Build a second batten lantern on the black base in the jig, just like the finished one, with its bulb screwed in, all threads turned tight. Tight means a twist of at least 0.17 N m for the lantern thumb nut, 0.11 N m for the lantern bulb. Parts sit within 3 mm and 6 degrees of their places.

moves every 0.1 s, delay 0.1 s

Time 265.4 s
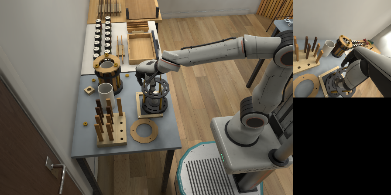C551 R495722444500600501436499577030t521530677i521601678m509562605r486557593l470556584e617623398

R478501491501507500500t500511500i501486500
R477502490501507500500t500511500i500493500
R477502490500508501500t500507500
R478501490500508501500t500508498i501489497m500500498r500500499l500500499
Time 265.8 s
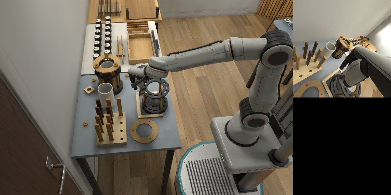C551 R485723439500600502445498584011t521542677i522587679m509562605r486557593l470556584e606624399

R479501490500508501500t500501500i500498500m499500500r500500501l500500501
R478501490501508500500t500503499i500496499m500500501r500500501
R478502491501508500500t501513496i502489496m500500498r500500498l501500498
R478502491500507501500t500501500i500502500m500500501r499500500l501500500
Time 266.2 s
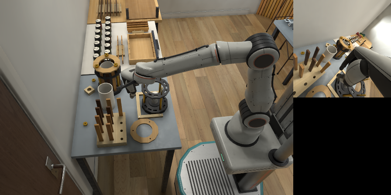C551 R476724435500600503456497590004t521547676i522582678m509562605r486557594l470556585e595627399

R478501491500508501500t500502500i500499500m500500499r500500499l500500499
R478501490500508500500t501506498i501495498m500500497r500500497l500500498
R479502490500508500500t501515496i502485495r500500496l501500496
R479501490501508500500t500496502i499507502m500500502r500500502l501500501
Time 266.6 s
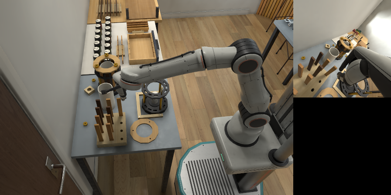C551 R466725431500600503468497595000t522555674i524575675m509562603r486557591l470556582e583631398

R478501490501508501500m500500503r500500503l500500503
R479502491500507501500l500500503
R481502492500507500500m500500501r500500501
R481502492500507500500
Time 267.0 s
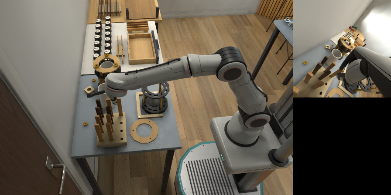C551 R456726426500600504480496598003t522549677i523584678m509562605r486557593l470556584e571638396

R480503492500507501500
R485505494501505501500
R493507497
R499508499500501500500
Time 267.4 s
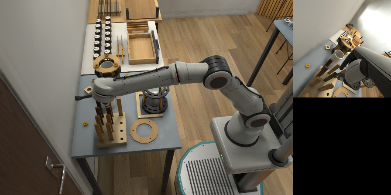C551 R449728423501600505489495599004t522548677i523584678m509562606r486557594l470556584e560646394

R500508500
R500506500
R500503500
hold
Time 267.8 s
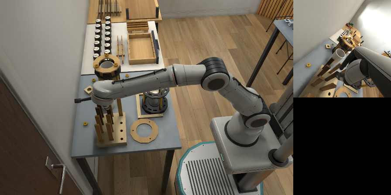C551 R448731423501600505489495599004t522548677i523584678m509562606r486557594l470556584e559648393

hold
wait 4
R502498501
hold
hold
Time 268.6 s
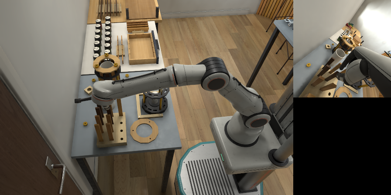C551 R448731423501600505489495599004t522548677i523584678m509562606r486557594l470556584e559648393

hold
R502505500500500501500
R502511500
R501513501
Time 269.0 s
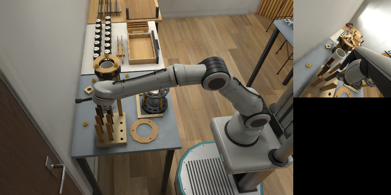C551 R449733423500600505489495599004t522548677i523584678m509562606r486557594l470556584e559648393

R501511501
R501506500
R501501500
hold
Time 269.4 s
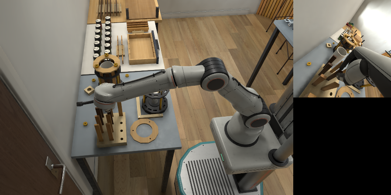C551 R448737423500600505489495599004t522548677i523584678m509562606r486557594l470556584e558648393

Rt500504500i500498500
Rt499506500i500496500
Rt499506500i500495500
Rt500506500i501495500
Rt500502499i500499499
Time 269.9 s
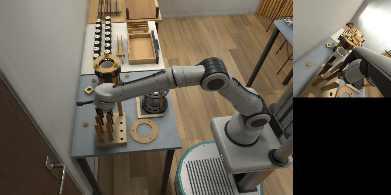C551 R448737423500600505489495599000t521553677i523581678m509562606r486557594l470556584e558648393

Rt501506498i501495498m500500498r500500499l500500499
Rt501510496i501490496m500499495r500500496l501500496
Rt502512496i502488496
Rm500500495r500500496l501501496
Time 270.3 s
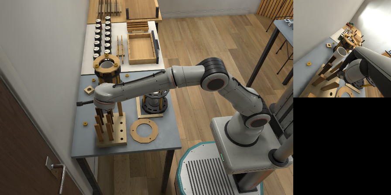C551 R448737423500600505489495599000t521555677i523580678m509562604r486557592l470556583e558648393

Rm500500495r500500496l501501496
Rr500500496
Rm500500496r500501496l500501497
Rm500500496r500501496l500501497
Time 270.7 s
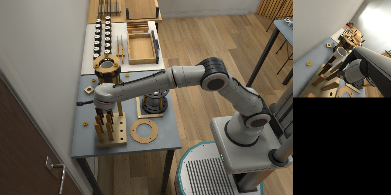C551 R448737423500600505489495599000t521555676i523580678m509562598r486557587l470557578e558648393

R501495500
R501476500m500500496r499501496l500501497
R501455500m500500496l500501497
R502445500
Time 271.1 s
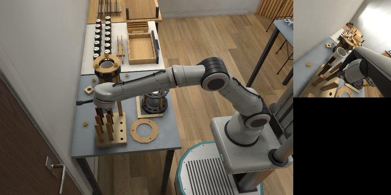C551 R449735423500600505489495599000t521555676i523580678m509562594r486558583l470558575e559648393

R502446500m500501497r500502498l500501499
R502446502
R504447504
R511449510500498499500m500501499r499502499
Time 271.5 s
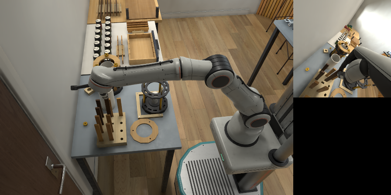C551 R449709423499600505489495599000t521555676i523580678m509563590r486560580l469559572e562645394

R518454517500496499500
R526460525500495500500
R532470530500494500500
R536478534500493500500
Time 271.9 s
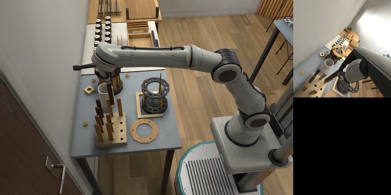C551 R455689430500600505484495599000t522555676i523580678m509564589r485561579l469560572e569639396

R538482537500493500500
R539485538500493500500
R539488537500493500500
R539491537501493500500
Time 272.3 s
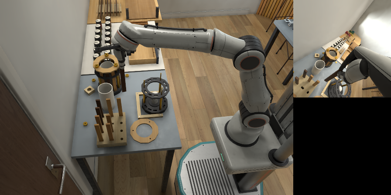C551 R470682446499600504474496596000t522555676i523580678m509564589r485561579l469560572e588629401

R539493537501493500500
R540495538501493500500
R540498538501493500500
R540501538501493500500
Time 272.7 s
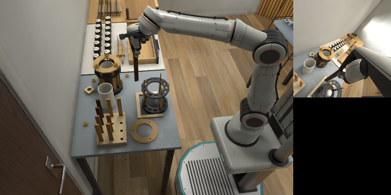C551 R486679463499600504463496593000t522555676i523580678m509564589r485561579l469560572e604624402

R538506535501493500500
R526516524501495500500
R514526513
R505525505
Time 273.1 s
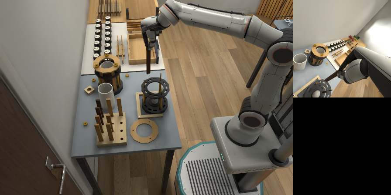C551 R501682478498600504453496588000t521555676i523580678m509564589r485561579l469560572e615623400

R501519500500500500500
R500513499
R500509499
hold
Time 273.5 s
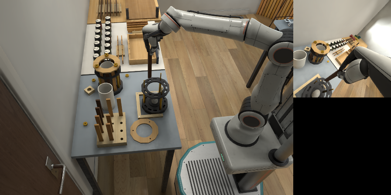C551 R502692479498600504453496588000t522555676i523580678m509564589r485561579l469560572e615623400

R501500500
hold
hold
hold
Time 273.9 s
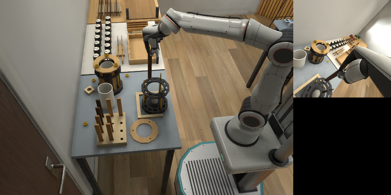C551 R502693479498600504453496588000t522555676i523580678m509564589r485561579l469560572e615623400

R500504499
R500509499
R500510499
R501508500
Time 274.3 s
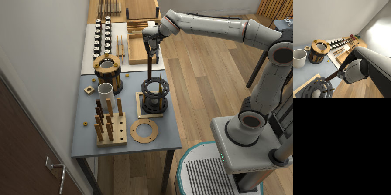C551 R502695479498600504453496588000t522555676i523580678m509564589r485561579l469560572e615623400

R501508500
R501508500
R501505499
hold
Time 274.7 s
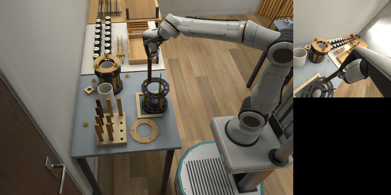C551 R502699479498600504453496588000t522555676i523580678m509564589r485561579l469560572e615623400

hold
hold
hold
R500517499501500500500
R501535499
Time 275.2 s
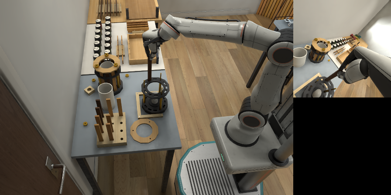C551 R502699479498600504453496588000t522555676i523580678m509564589r485561579l469560572e615623400

R501544499
R501541499
R501539499
R501537499
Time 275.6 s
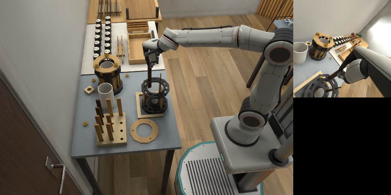C551 R503716478499600505453495588000t522555676i523580678m509564589r485561579l469560572e612623402

R501527500
R501519500
R501508500
R501503499
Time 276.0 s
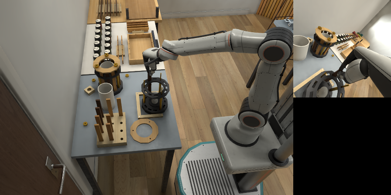C551 R503728478498600504453495588000t522555676i523580678m509564589r485561579l469560572e608624404

hold
hold
hold
R500502500
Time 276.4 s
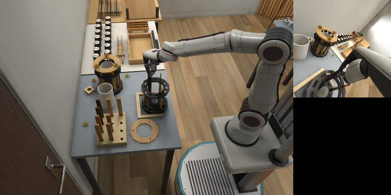C551 R503729478498600505453495588000t522555676i523580678m509564589r485561579l469560572e608624404

R500505500500500501500
R501505500
R502503500
R501503500
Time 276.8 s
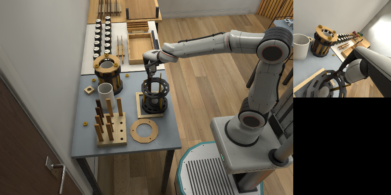C551 R503731478497600505453495588000t522555676i523580678m509564589r485561579l469560572e608624404

R500503499
R500504499
R501504500
R501503500
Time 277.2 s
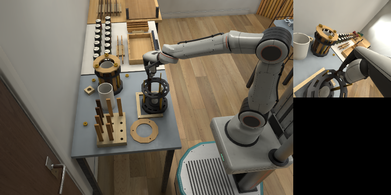C551 R503733478498600505453495588000t522555676i523580678m509564589r485561579l469560572e607624404

hold
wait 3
R500500500t501508497i501491497
Rt500503499i500497499
R501500500t500499500i500501500
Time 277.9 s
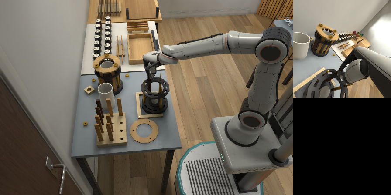C551 R503734478497600505453495588000t521555676i523580678m509564589r485561579l469560572e606624405

Rt500499500i500502500
Rt500498500i500502500
Ri500502500
Rt501497500i500503500
Rt500497500m500499502r500499502l500499502
Rt500497500i499501500m500500503l500500504
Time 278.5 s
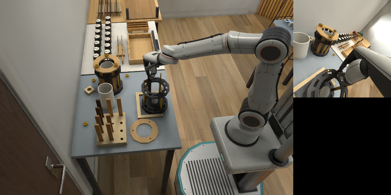C551 R503734478497600505453495588001t521552676i523583678m509564589r485561579l469560572e606624405

Rt500498500m500498510r500497508l500498505
Ri499500500m500499506r500498505l501497508
Rt500499500m499499510r501496506l501498505
Rm499500507r500499507l501500504
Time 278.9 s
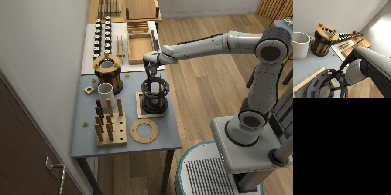C551 R503734478497600505453495588003t521549676i522585678m510562597r486558586l468557578e606624405

Rm499500508l501500502
Rm500500503r500501505l501500502
R500496499m500500502
R499478498l500499502
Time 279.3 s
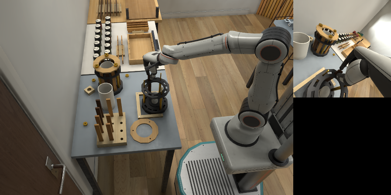C551 R503734478497600505453495588004t521548676i522585678m509562605r486557593l469557583e606624405

R496461496500501500500l500499501
R483466486500503500500
R469483475500505499500l501500501
R461496469500506499500
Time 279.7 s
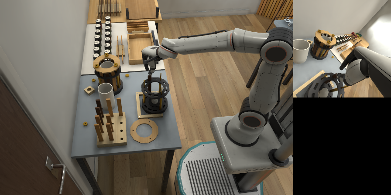C551 R500722475497600505455494589004t521548676i522585678m509562605r486557594l469556584e609624403

R460502468500506500500
R461503468499506500500
R461503468499506500500
R461503468500506500500
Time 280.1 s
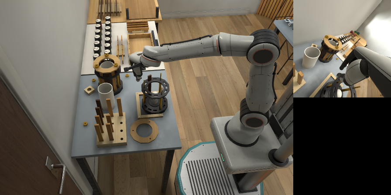C551 R483722461498600505464495593004t521548676i522585678m509562605r486557594l470556585e596626404

R461503468500505500500
R461503469499505500500
R461503469499506500500
R461503468499506501500
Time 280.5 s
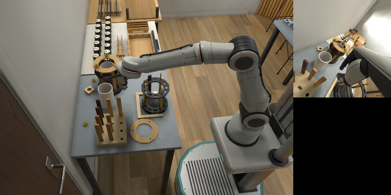C551 R466723447500600505472495596004t521548676i522585678m509562605r486557594l470556585e580633402

R461502468500506501500
R463502470500506500500
R463503470499505500500
R465504471499505501500
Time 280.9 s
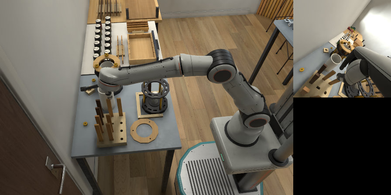C551 R449725433500600506482494598004t521548676i522585678m509562605r486557594l470556585e562644397

R468505475500504501500
R479510484500503501500
R491515493
R499510500
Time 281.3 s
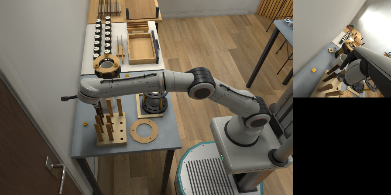C551 R435728422501600506489494599004t521548676i522585678m509562605r486557594l470556585e548661392

R501503501
hold
R501499501499500500500
hold
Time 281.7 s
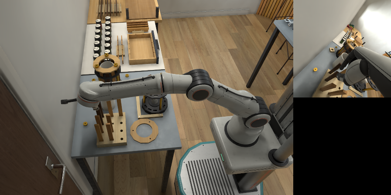C551 R435731422500600505489495599004t521548676i522585678m509562605r486557594l470556585e547661392

hold
hold
R501506500
R501512500
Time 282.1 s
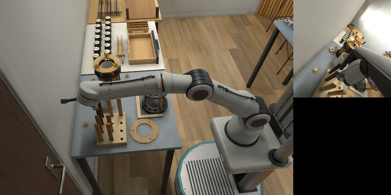C551 R435731422500600505489495599004t521548676i522585678m509562605r486557594l470556585e547662392

R501515500
R500511501
R501506501
hold
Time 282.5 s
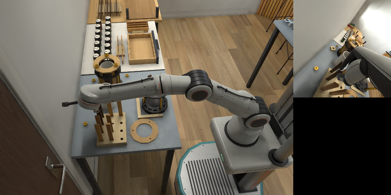C551 R435737422500600505489495599004t521548676i522585678m509562605r486557594l470556585e546662392

hold
Rt500502500i500498500
Rt500504500i500496500
Rt500504500
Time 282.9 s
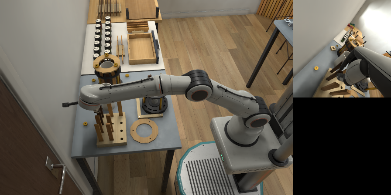C551 R435737422500600505489495599004t521548676i522585678m509562605r486557594l470556585e547662392

Rt500504500i501496500
Rt500504500i501496500
Rt500504500i501495500
Rt500502499i500497499l500500499
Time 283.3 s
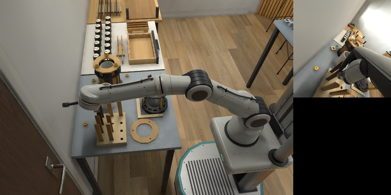C551 R435737422500600505489495599000t521552677i523581678m509562605r486557594l470556585e547662392

Rt501507497i501493497m500500497r500500497l500500497
Rt501511496i501489496m500500495r500500496l501500496
Rt501512496r500500496
Ri502489496m500500495r500500496l501501496
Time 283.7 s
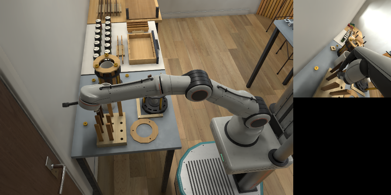C551 R435737422500600505489495599000t522553676i523579678m509562603r486557591l470556582e547662392

Rm500500496r500500496
Rm500500496r500500496l501501497
Rm500500496r500501496l500501497
Rm500500496r499501496l500501497
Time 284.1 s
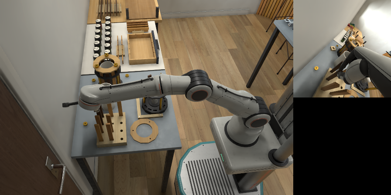C551 R435737422500600505489495599000t521553676i523578678m509562598r486557587l470557579e547662392

R501495500m500500496r499501496l500501497
R501477500m500500496r499501496l500501497
R501456500m500501496l500501497
R502446500
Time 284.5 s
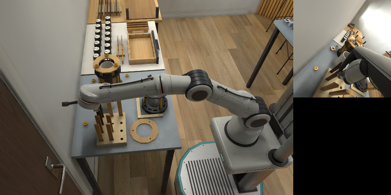C551 R434734422500600505489495599000t521553676i523578678m509562593r486558582l469558574e547662392

R503447501m500501498r500502499
R509450503500502499500
R518452507500505499500
R528457511500507500500t502512497r499502499
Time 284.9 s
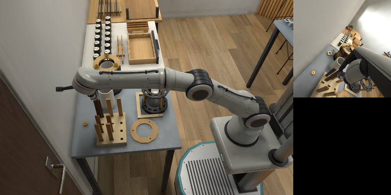C551 R436711422500600505490495599000t521554676i523578678m509564590r486559580l469559572e547662393

R536462514500509500500
R541468516500511499500
R543473517500512498500
R545477518500512498500
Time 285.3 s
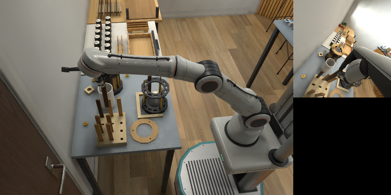C551 R449694428500600505503495600000t522554676i523579678m509564590r485561579l469559572e555651395

R548480519500513499500
R549485519500513499500
R550489519500514498500
R549494519500514497500
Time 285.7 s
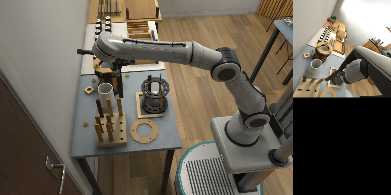C551 R468685436500600505522496597000t522554676i523579678m509564590r485561579l469559572e569639398

R550499520500514498500
R551503520500514498500
R550505519500514498500
R541509516500512498500
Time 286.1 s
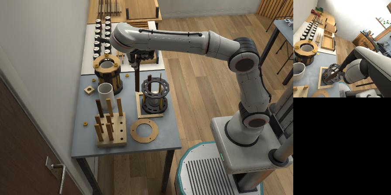C551 R487684444501600504539496592000t522554676i523579678m509564590r485561579l469559572e583631400

R532512513500509498500
R518515507
R507516502501502498500
R502514500
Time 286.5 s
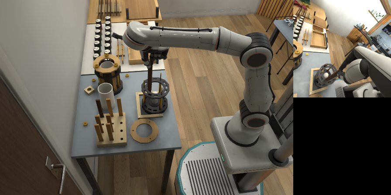C551 R503688451502600504552496585000t522554676i523579678m509564590r485561579l469559572e591628402

R501509500
R501504500
hold
hold
